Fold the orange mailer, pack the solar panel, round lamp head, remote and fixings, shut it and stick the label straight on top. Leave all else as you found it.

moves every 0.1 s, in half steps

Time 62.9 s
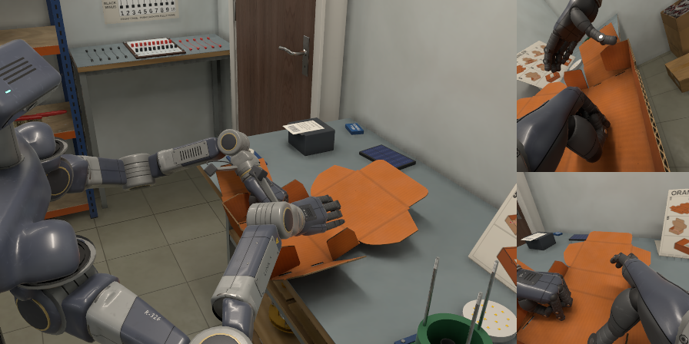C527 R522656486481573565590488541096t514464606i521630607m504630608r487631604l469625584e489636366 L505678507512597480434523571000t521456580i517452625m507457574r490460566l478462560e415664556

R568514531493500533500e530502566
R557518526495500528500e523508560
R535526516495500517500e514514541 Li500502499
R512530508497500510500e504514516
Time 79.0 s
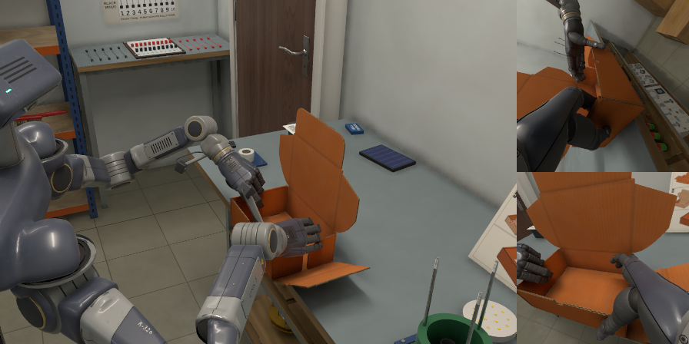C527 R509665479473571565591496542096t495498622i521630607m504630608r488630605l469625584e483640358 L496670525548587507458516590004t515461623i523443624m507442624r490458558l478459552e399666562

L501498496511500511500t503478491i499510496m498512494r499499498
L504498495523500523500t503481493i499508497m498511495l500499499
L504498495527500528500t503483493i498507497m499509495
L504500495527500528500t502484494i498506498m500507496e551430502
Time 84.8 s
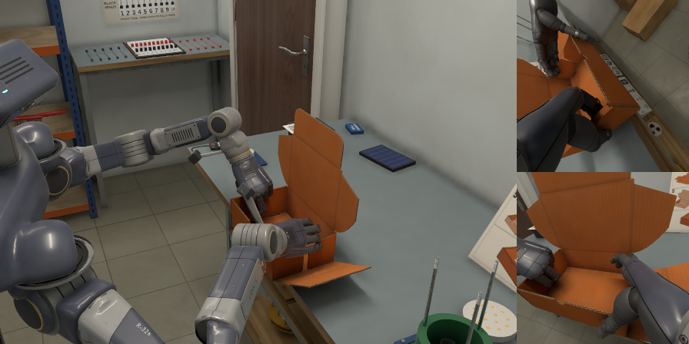C527 R508665479473571565591496542096t494501622i521630607m504630608r487630605l468624584e483640358 L497673523519594528458482589004t514466624i522447623m505448621r489458552l477458551e415649562

L497542512502500509500t503479493i500502500m500500501
L497542512t503481494i500501500m500500501
Lt503482495m500499501
L497540512498498506500t503483495
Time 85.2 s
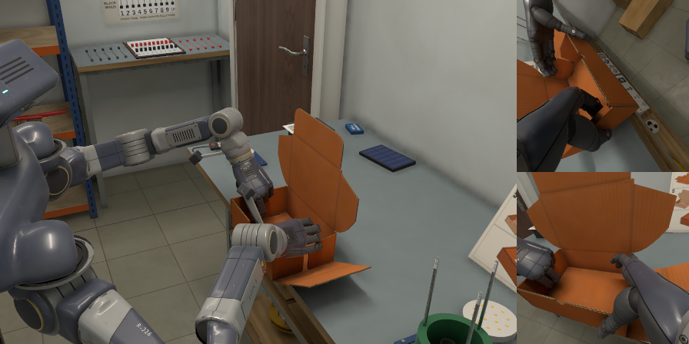C527 R508665479473571565591496542096t494501622i521630607m504630608r487630605l468624584e483640358 L497674523518594530459480589005t514466624i523446623m506446623r489458551l477458551e415648561

Lt503484495i500501500
hold
hold
L497542512t502483494
L497546512495500505500i500502499
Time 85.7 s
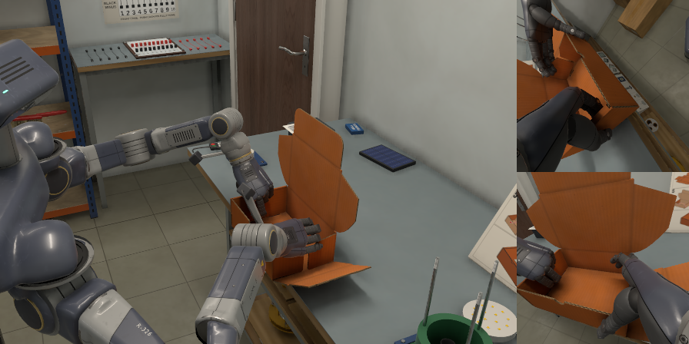C527 R508665479473571565591496542096t494501622i521630607m504630608r487630605l468624584e483640358 L497674523518593531458479588006t514466624i523445624m506445623r489458551l477458551e415648561

L497550512493500504500
L497552512
hold
Lt503481494
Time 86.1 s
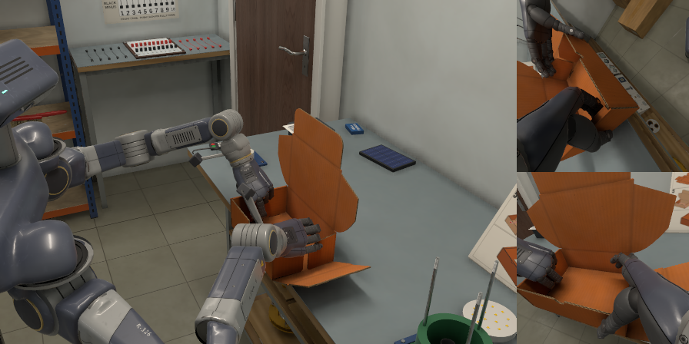C527 R508664479473571565590496542096t494501622i521630607m504630608r487630605l468624584e483640358 L497675523518594530459479589008t514468624i523446623m506446623r489458550l477458551e415649561

L494548515
hold
hold
hold
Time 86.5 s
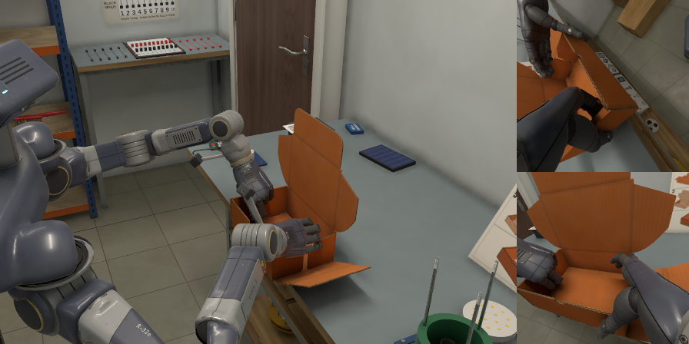C527 R508664479473571565590495542096t494501622i521630607m504630608r487630605l468624584e483640358 L497675522518593531459478589008t514469625i523446623m506446623r489458550l477458551e416648561

L496524515482498499500t503478493i499502499m500501499
L496502515473498493500t503477492m500502499e466532509
L496484515470496488500e464530511
L496472515471496486500e469528508
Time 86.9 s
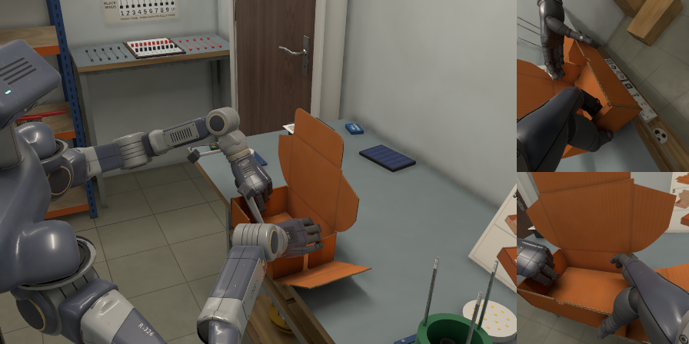C527 R509665480473571565590496542096t494500622i521630607m504630608r488630605l468624584e483640358 L497672523523595519458492591005t516467624i522446623m506447622r489456555l478458551e412651562

L495478509478498490500
Lt501481494i499507498m500505498
L499506498t501483494
L498518499496500501500m499506497
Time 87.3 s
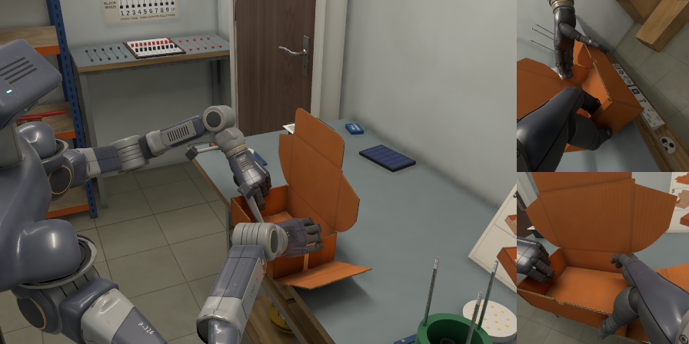C527 R509665480473571565591496542096t494500622i521630607m504630608r487630605l468624584e483640358 L497671524526596512458500591005t516465624i522445624m507445623r489456555l478458551e409654563

L498524501497500503500
L498528501
Rt499504501 L498538501498500506500
L497546503t502479493i500504499m500503499
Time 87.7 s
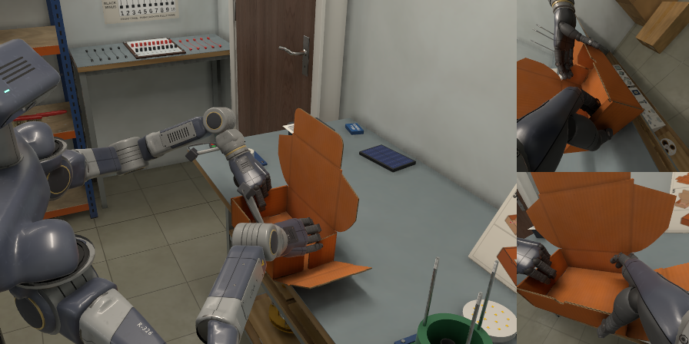C527 R509665479473571565590496542096t493503622i521630607m504630608r487630605l468624584e483640358 L497671523526596511458501591005t515466624i522447623m505446622r489457554l478458551e409655563

hold
Rt499502500 L496546505t502478492
Rt498505500 Li499503498
Rt496508500
Rt496509500
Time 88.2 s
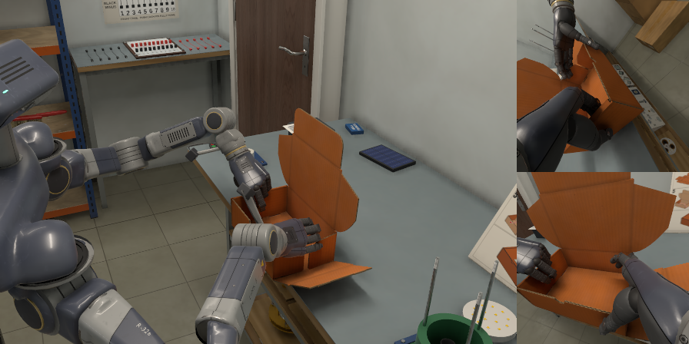C527 R508665479473571565590495542096t491507623i521630607m504630608r487630605l468624584e483640358 L497672524526596512458500591005t516466624i522446623m506446623r489457554l478458551e410655562

Rt498507500
Rt500505500
hold
L497544503t502479493i500503499m500502499
